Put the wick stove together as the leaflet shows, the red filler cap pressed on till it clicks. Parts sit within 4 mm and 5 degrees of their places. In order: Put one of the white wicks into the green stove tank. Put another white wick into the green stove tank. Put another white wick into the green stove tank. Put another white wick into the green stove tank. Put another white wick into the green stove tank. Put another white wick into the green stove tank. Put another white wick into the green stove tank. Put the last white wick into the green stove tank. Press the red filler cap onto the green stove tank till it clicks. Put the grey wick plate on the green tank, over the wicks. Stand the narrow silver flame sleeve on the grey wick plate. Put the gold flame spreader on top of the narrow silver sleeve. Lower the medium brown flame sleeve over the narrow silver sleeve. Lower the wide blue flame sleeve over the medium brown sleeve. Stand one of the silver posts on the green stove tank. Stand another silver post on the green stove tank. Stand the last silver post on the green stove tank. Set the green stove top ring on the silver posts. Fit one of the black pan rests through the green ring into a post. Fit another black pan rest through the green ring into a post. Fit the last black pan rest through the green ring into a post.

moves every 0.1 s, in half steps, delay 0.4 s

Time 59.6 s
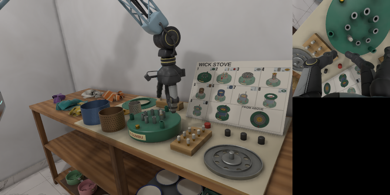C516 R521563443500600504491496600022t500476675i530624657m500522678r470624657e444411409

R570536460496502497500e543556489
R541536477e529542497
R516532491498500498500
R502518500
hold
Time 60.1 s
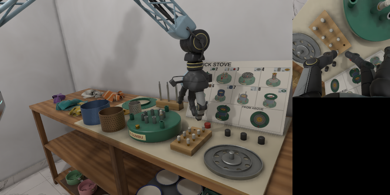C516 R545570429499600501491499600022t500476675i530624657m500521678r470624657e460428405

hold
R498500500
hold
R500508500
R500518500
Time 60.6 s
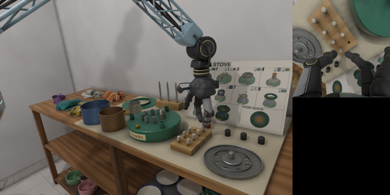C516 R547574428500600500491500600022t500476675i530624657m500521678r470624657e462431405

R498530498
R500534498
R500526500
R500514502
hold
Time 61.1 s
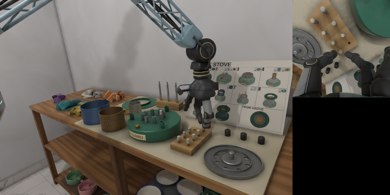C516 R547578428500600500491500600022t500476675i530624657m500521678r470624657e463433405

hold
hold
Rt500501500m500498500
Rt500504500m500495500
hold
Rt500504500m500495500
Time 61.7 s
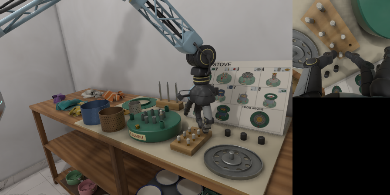C516 R547581428500600500491500600022t500476675i530624657m500521678r470624657e464435405

Rt500504500m500495500
Rt500504500m500495500
Rt500504500m500495500
Rt500501499m500496498
Rt500505498i500497503m500489495r500497503
Rt500510496i500494505m500483492r500494505
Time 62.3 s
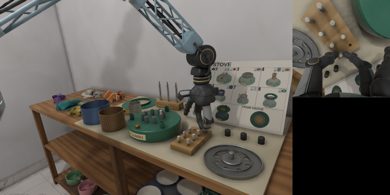C516 R547581428500600500491500600010t500481676i530624657m500514678r470624657e464435405

R500498498t500511495i500492506m500483492r500492506
R500484500t500512495i500492506m500483492r500492506
R500466500i500492506r500492506
R500438500t500511496i500492505r500492505
R493420503i500492505r500492505
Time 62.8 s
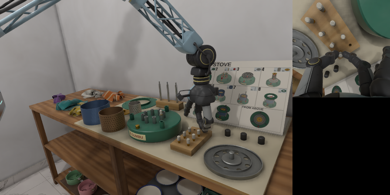C516 R547581428500600500491500600006t500482675i530619661m500512677r470619661e464435405

R468420521i500492505r500492505
R438436542502500500500i500493504r500493504
R421454557i500493504r500493504
R414462560i500493504r500493504
R412470560e443452533
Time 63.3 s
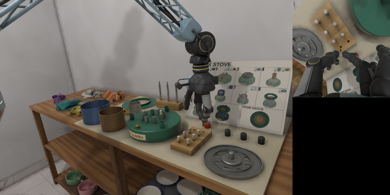C516 R545567429500600500491500600006t500483675i530607670m500512677r470607670e458425404

R412470562502500502500i500494503r500494503e444454531
R412472562
R412472560
R410474561
R410474561
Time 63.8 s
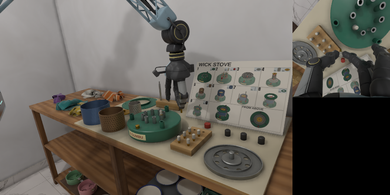C516 R526558443501600501491499600006t500483675i530598675m500512677r470598675e446413409

R412478562502500502500
R415488558
R431520547502500500500
R451550534502500500500
R477556516
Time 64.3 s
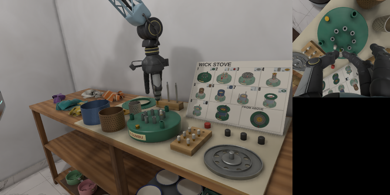C516 R501550460500600503491497600006t500483675i530595676m500512677r470595676e429401416

R493542505
R498522498
hold
hold
hold
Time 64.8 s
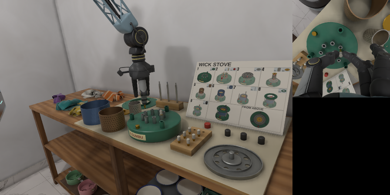C516 R490559467500600503492497600006t500483675i530595676m500512677r470595676e428403422

R500504500502500500500
R500512500
R500524500
R500530502
R500530502
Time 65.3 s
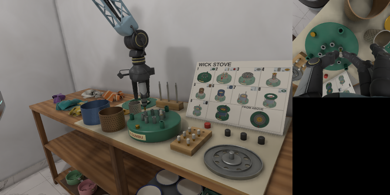C516 R490561467500600504491496600006t500483675i530595676m500512677r470595676e428403421

R500526500
R498518498
R500506500
R500500500
hold
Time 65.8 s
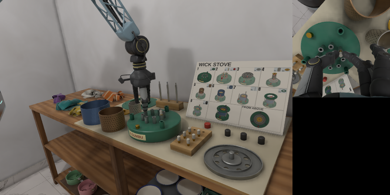C516 R490567467500600504491496600006t500483675i530595676m500512677r470595676e431406423

hold
Rt500506498m500491497
Rt500499500m500499500
Rm500501500
Rt500499500
Rm500500499
Rt500499500m500501500
Rt500495500i500502499m500505500r500502499
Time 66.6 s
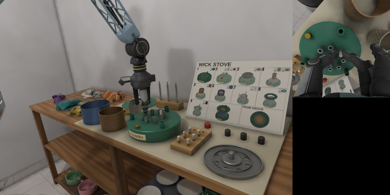C516 R490568467500600505491495600010t500481675i530595676m500514678r470595676e432407423

Rt500493500i500515492m500508500r500515492
Rt500495500i500517491m500506500r500517491
Rt500498500i500516490r500516490
R500492500t500501500i500515490r500515490
R500478500i500512491r500512491e486488498
R507456493500502500500i500508493r500508493e477478492
R517438483498506500500i500503497r500503497e475470481
R539446464498508500500i500505496r500505496e490478474
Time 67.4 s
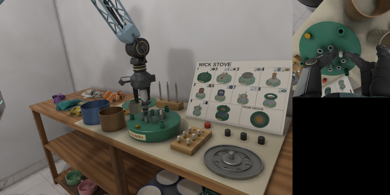C516 R490568467500600505491495600023t500475675i530613666m500521678r470613666e432407423

R561472444498506500500
R578500428498506502500
R583514423498506502500
R583518423498506500500
R580518425498506500500
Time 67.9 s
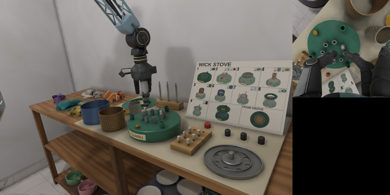C516 R493558464501600504495496600022t500476675i530621661m500521678r470621661e428402420

R580518425498506500500
R582518425498506500500
R580520425498506500500
R580522425498506498500e545538474
R575530430498506498500e547542478
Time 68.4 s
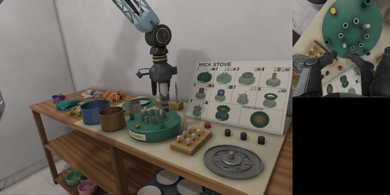C516 R513560445500600502500498600022t500476675i530625657m500521678r470625657e440408412

R566540439498508500500e546548484
R546546457498508500500
R524546480
R505530495
R498514500
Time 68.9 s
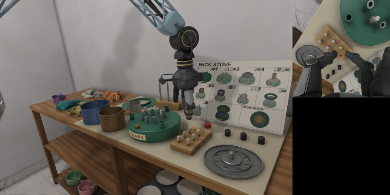C516 R536566425500600501506499600022t500476675i530625657m500521678r470625657e455420404

hold
hold
hold
R502512500
R502526500
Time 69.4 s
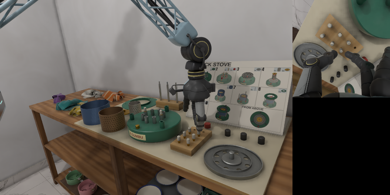C516 R540575421500600500508500600022t500476675i530625657m500521678r470625657e459425403

R500534500
R500532500
R500520500
hold
hold
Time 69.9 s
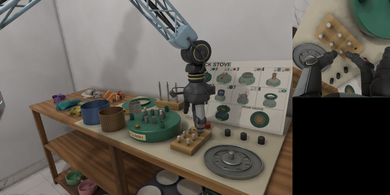C516 R540579421500600500508500600022t500476675i530625657m500521678r470625657e460428404

hold
hold
Rm500499500
Rt500504500m500496500
hold
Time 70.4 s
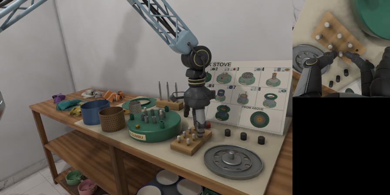C516 R541581421500600500508500600022t500476675i530625657m500521678r470625657e461430404

Rm500496500
Rt500504500m500496500
Rm500496500
Rt500503500m500496500
Rt500504500m500495500
Rt500503499i500498501m500494498r500498501
Rt500507497i500495505m500487494r500495505
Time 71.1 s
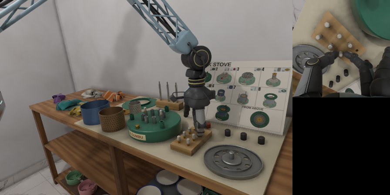C516 R540581421500600500508500600011t500481675i530625657m500516678r470625657e461430404

R498498500t500511495i500493506m500482491r500493506
R498484500i500492506r500492506
R500462500500502500500t500511496i500492506m500482492r500492506
R497432504500510500500i500492506r500492506
R486416508502518500500i500492505r500492505
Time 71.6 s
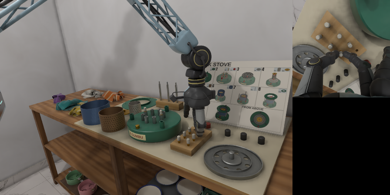C516 R540581421500600500508500600007t500483675i530622659m500513678r470622659e461430404

R457420527502524500500i500492505r500492505
R425440544502526500500i500492505r500492505
R404458558500524500500i500492505r500492505e428438542
R398468559500522500500i500492504r500492504e426444542
R398472559500520500500e428448538
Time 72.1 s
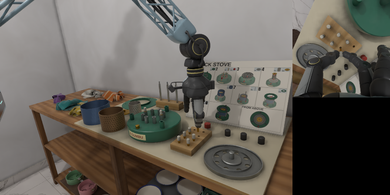C516 R538567422500600501517499599006t500483675i530608669m500513677r470608669e453418404

R398474559502522500500e429452532
R398476561502520500500i500497501r500497501e429456532
R398480561502518502500
R407492555500522502500
R423508543500526500500
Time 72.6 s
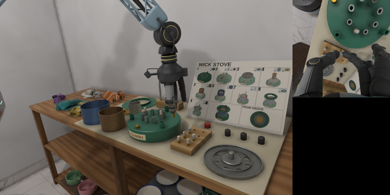C516 R517558435502600502535498594006t500483675i530598675m500513677r470598675e438406411

R453526526502522500500
R482534511
R500526500500504502500
hold
hold
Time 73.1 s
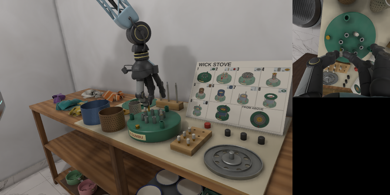C516 R491556449503600503555496584006t500483675i530595676m500513677r470595676e421398420

hold
hold
hold
R498504500502500500500
R500510498
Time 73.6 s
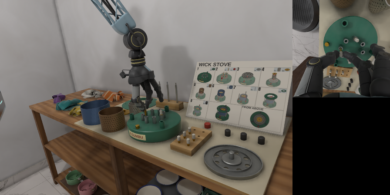C516 R490560450502600503557496582006t500483675i530595676m500513677r470595676e423400422

R500516498
R500518502
R498522502
R500526500500500498500
R500526498
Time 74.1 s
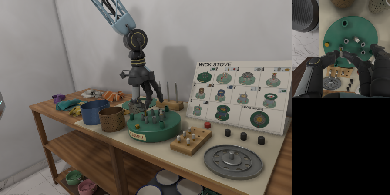C516 R491561450502600504557496582006t500483675i530595676m500513677r470595676e424400421

R500522498
R500512500
R500504500
hold
hold
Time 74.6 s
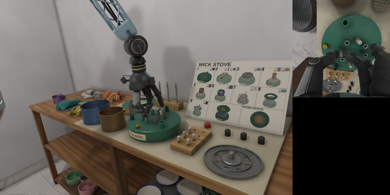C516 R490567450503600504557496582006t500483675i530595676m500513677r470595676e428404423

Rt500508497m500487495
Rt500503499m500495498
Rt500499500m500501500
hold
Rt500499500
Rt500499500m500500499
Rt500497500m500502500
Rt500494500i500510495m500507500r500510495
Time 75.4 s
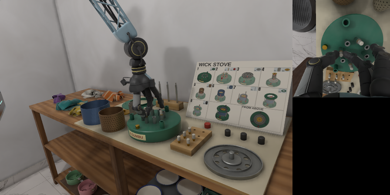C516 R490568450503600504557495582009t500482675i530595676m500515678r470595676e428404423

Rt500494500i500519489r500519489
Rt500497500i500520488m500504500r500520488
R500498500i500517488r500517488
R500486500i500511492r500511492
R502470498500502500500i500508494r500508494
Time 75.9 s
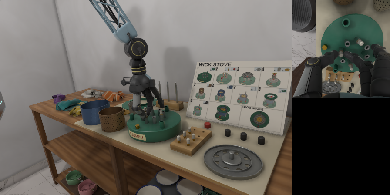C516 R490568450503600504557495582017t500478675i530601673m500519678r470601673e428404423

R505462495500514500500
R512464490500526502500
R531480473498534502500
R552494456498534502500
R570510439498532502500e535526498
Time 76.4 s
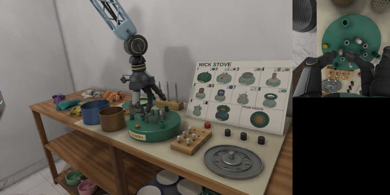C516 R491563449503600504560495580022t500476675i530624657m500521678r470624657e425401422

R581514431500530502500e546532494
R579518431500532502500e550536493
R579516433498534500500e549534488
R577518432498532500500e549538488
R579518433500530500500i500500499r500500499
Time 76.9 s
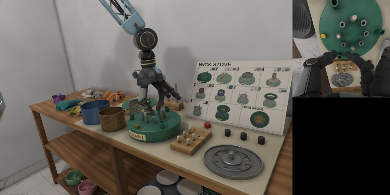C516 R504562438502600502580497559022t500476675i530624657m500521678r470624657e430405422

R579520433500532500500
R575522434498534500500i500502498r500502498
R557524451498534500500
R538524468500534500500
R519526485500526500500
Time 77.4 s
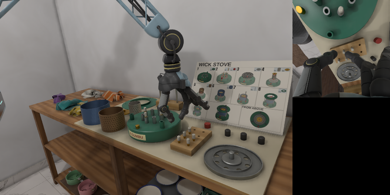C516 R525567421501600501594499534022t500476675i530621660m500521678r470621660e443415418

R505528493500516500500
R500520500
R498508500500502500500
R500500500
hold
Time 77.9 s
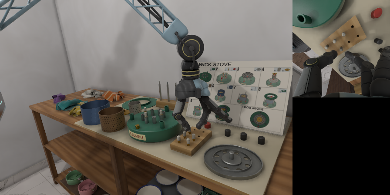C516 R534573414500600500599500511022t500476675i530623658m500521678r470623658e450423418

R500500500
R500506500
R500518500
R502530502
R502536502
R500528502
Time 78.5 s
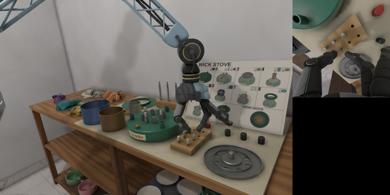C516 R534575413500600500600500509022t500476675i530623658m500521678r470623658e452425418

R500514500
hold
hold
hold
Ri500502498m500499500r500502498
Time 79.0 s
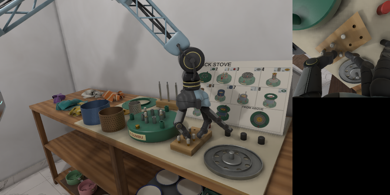C516 R534582414500600500600500509022t500476675i530623658m500521678r470623658e454429419

Rt500504500m500496500
hold
Ri500502498m500496500r500502498
Rt500504500m500496500
Rm500496500
Rt500504500m500496500
Rt500504500m500496500
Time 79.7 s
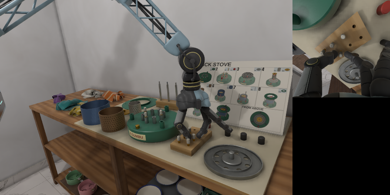C516 R534581414500600500600500509016t500479675i530623659m500518678r470623659e454429418

Rt500503499i500502498m500494498r500502498
Rt500507497i500498501m500487494r500498501
R500498500t500510495i500494505m500481491r500494505
R500484500i500493506m500483492r500493506
R498466500t500511496i500494504m500482492r500494504
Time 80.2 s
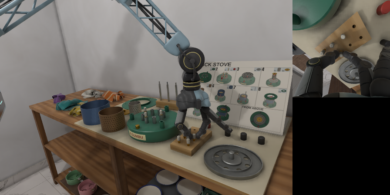C516 R534581414500600500600500509009t500482676i530622660m500515678r470622660e454429418

R498436502i500495503r500495503e471462503
R490418508500498498500i500495503r500495503e459450505
R468420533500496498500i500493504r500493504
R439440556i500492505r500492505
R424458572498496500500
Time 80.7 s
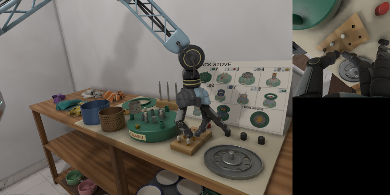C516 R534577414500600500600500509006t500484675i530611668m500513677r470611668e451425418

R419468577i500495503r500495503
R419472577500496500500
R419474577
R419474577500496500500
R419474577e429470534
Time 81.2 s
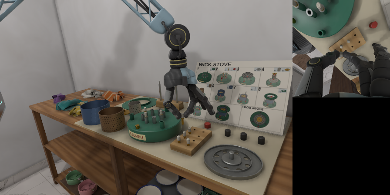C516 R522561425502600500599498512006t500484675i530602674m500513677r470602674e435411424

R419476579500496500500
R421482577
R429504567500496498500
R442526555500496498500
R464540532
